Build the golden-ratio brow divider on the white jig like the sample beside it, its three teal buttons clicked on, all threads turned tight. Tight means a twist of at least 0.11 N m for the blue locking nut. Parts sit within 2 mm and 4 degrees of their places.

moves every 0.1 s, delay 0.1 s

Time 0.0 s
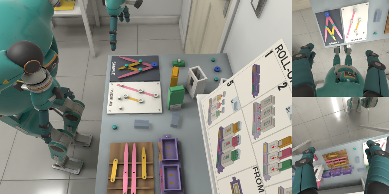C555 R436652343499600500520500598126t500425646i512574647m488574647e375601301 L476641422501600500480500402126t500575645i512426647m488426647e463596494

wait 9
Lt500499500i500501500m500501500
Lt500491500i500509500m500509500
Lt500488500i500512500m500512500
Lt500489500i500511500m500511500
Lt500492500i500511500m500511500
Lt500493500i500511500m500511500
Lt500494500i500511500m500511500
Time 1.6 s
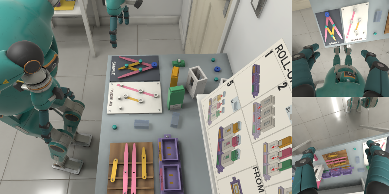C555 R436652343499600500520500598126t500425646i512574647m488574647e375601301 L476641422501600500480500402105t500562646i512440647m488440647e463596494

Lt500494500i500511500m500511500
Lt500494500i500511497m500511497
Lt500493499i500511492m500511492
Lt500492500i500512487m500512487
Lt500491497i500512487m500512487
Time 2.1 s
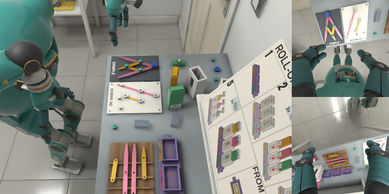C555 R436652343499600500520500598126t500425646i512574647m488574647e375601301 L476641422501600500480500402077t500552646i512458644m488458644e463596494

Lt500491494i500511491m500511491
Lt500491491i500510496m500510496
Lt500489487i500509498m500509498
Lt500489489i500512499m500512499
Lt500491493i500505500m500505500
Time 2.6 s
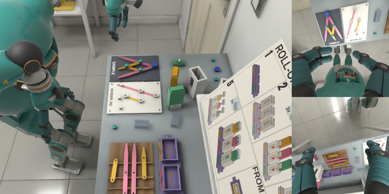C555 R436652343499600500520500598126t500425646i512574647m488574647e375601301 L476641422501600500480500402045t500537636i512475631m488475631e463596494

Lt500493497i500505500m500505500
Lt500495500i500504500m500504500
Lt500495500
Lt500493500i500502500m500502500
Lt500494500
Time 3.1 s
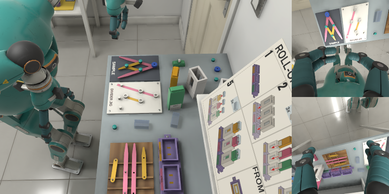C555 R436652343499600500520500598126t500425646i512574647m488574647e375601301 L476641422501600500480500402025t500526629i512484630m488484630e463596494

Lt500495500
Lt500495500
Lt500497498i500503499m500503499
Lt500498500i500501500m500501500
Lt500497499i500503499m500503499
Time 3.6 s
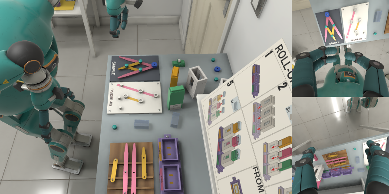C555 R436652343499600500520500598126t500425646i512574647m488574647e375601301 L476641422501600500480500402016t500518629i512485630m488485630e463596494

Lt500500501i500499501m500499501
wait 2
Li500499500m500499500 B501500498
B506498489
B516496473
B526493457
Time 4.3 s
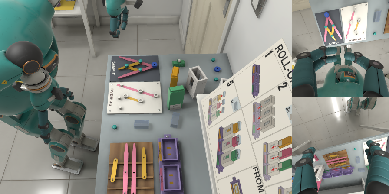C555 R435652342500600500521500598126t500425646i512574647m488574647e374601301 L476641420501600500479500402015t500517629i512485631m488485631e465596493

B533491444
B536490438
B536490438
B532491444
B526493455
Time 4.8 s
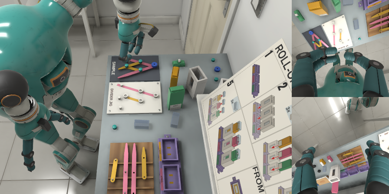C555 R432652320499600500541500591126t500425646i512574647m488574647e363601293 L488641389500600500459500409015t500517629i512485631m488485631e492596462

B517495470
B507498487
hold
hold
hold
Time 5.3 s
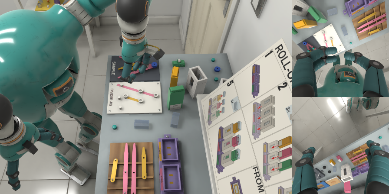C555 R429652311499600500550500587126t500425646i512574647m488574647e357601290 L491641373501600500451500413015t500517629i512485631m488485631e502596446

hold
hold
hold
hold
L499507493500504500500
